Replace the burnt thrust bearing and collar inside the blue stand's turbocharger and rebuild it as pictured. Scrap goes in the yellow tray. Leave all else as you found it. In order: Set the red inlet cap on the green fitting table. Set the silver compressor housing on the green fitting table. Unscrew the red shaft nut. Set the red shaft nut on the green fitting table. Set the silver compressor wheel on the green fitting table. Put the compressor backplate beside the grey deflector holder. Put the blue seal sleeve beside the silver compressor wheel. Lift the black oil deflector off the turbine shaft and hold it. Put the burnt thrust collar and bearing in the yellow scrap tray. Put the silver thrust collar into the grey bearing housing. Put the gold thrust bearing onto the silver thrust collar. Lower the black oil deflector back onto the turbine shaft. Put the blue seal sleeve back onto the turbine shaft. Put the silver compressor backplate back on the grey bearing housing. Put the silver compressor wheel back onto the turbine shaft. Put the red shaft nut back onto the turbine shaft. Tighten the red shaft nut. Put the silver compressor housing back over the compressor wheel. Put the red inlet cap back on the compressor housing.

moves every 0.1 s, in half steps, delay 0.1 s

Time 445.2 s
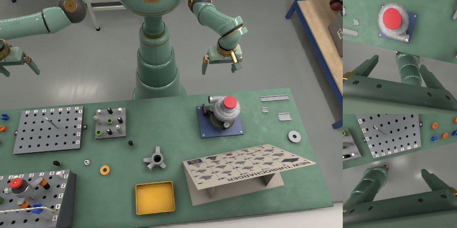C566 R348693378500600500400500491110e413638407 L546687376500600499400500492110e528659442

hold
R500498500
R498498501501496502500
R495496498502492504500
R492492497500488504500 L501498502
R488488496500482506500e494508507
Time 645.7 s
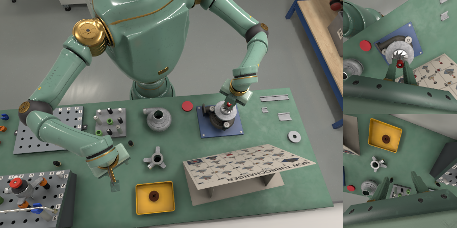C566 R453697282500600500419500442058e393661318 L561713352500600500572500431018e588678416

hold
hold
L501498502
L501494502
hold
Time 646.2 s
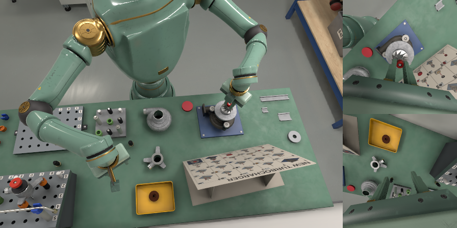C566 R453697282500600500419500442058e393661318 L561713352500600500568500427018e588678416

hold
L500494500500500500510
L500494500500500500508
hold
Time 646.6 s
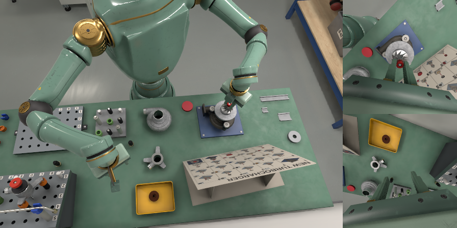C566 R453697282500600500419500442058e393661318 L561712352500600500568500427028e588678416

hold
L499500503500494500500
L499498503500458500500
L498498501500420500500e507480501
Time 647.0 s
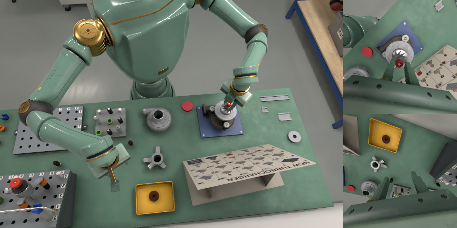C566 R453697282500600500419500442058e393661318 L561712352500600500572500430026e589676416

L500498500500400500500
L500498500500396500500
L501496502500396500500
L501496502500398500500
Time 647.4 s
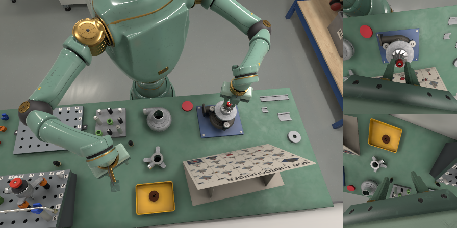C566 R453697282500600500419500442058e393661318 L561712352500600500599500486026e590672417

L498496501500398500500
L498496501502398499500e506476500
L501496502502398499500
L501498502499398498500
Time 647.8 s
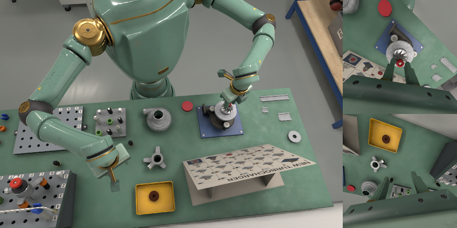C566 R453697282500600500419500442058e393661318 L561711352500600500582500558026e592665417

L500496500499398498500
L498496501500398500500
L498496501500398500500
L501498502500398500500
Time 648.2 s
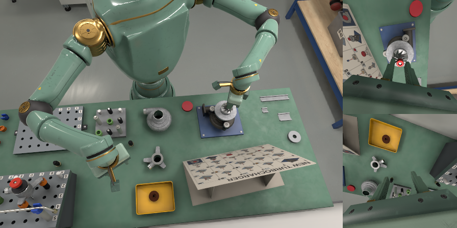C566 R453697283500600500419500442058e393661318 L561711352500600500519500598026e593659417

L501498502500396500500
L500496500500396500500
L498496501500398500500
L498496501500398500500
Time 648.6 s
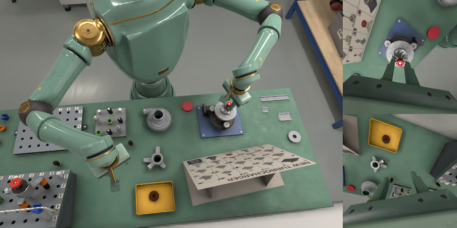C566 R453697282500600500419500442058e393661318 L561711352500600500446500584026e593652417

L498496501500398500500
L500496500500406500500
L500498500501440502500
L501498502501478502500
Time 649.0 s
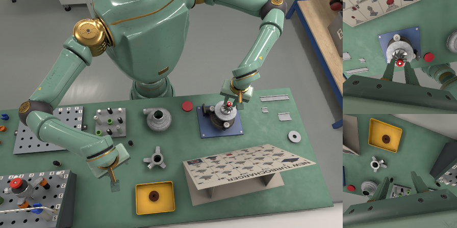C566 R453697282500600500419500442058e393661318 L561710352500600500402500521026e592645416

hold
hold
L498500501
hold
L498500501
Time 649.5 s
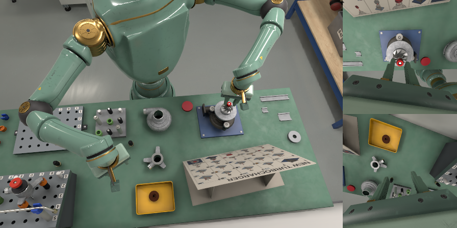C566 R453697282500600500419500442058e393661318 L561710352499600500401499517026e593645417

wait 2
L498480501
L496460502
L481452501
L466458501500498500540
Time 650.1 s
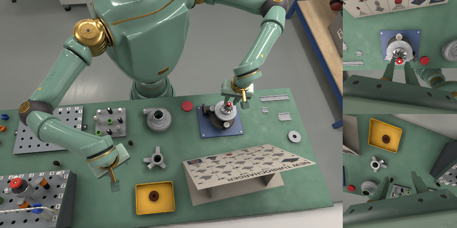C566 R453697282500600500419500442058e393661318 L560706352500600500401500517026e592643417

L463472500500492500500
L465488499500484500500
L448498500502478499500
L426498498500474500500
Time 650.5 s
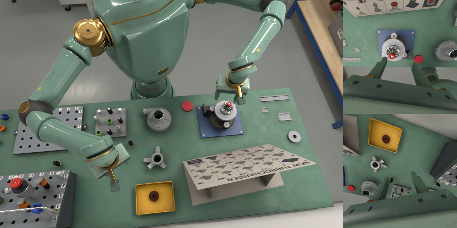C566 R453697282500600500419500442058e393661318 L553700352500600500401500511066e590638414

L406498498500472500500
L393498499500470500500
L390498500500468500500e442476448
L392500499500466500500e439478452
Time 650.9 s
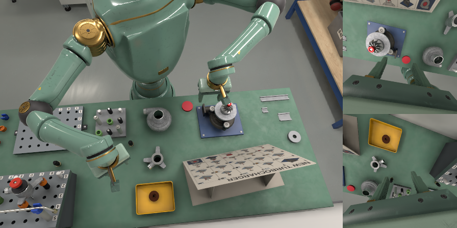C566 R453697282500600500419500442058e393661318 L534700351500600500400500490066e581632405

L396504500500466500500e435482453
L400508500498464501500
L409512499498462501500
L419518499499464503500
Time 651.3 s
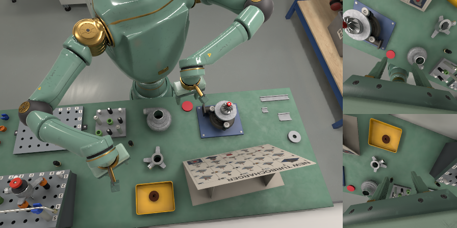C566 R453697282500600500419500442058e393661318 L512701351501600500406501465066e567628395

L435520499499468503500
L444524500500474500500
L440540501500484500500
L433560500
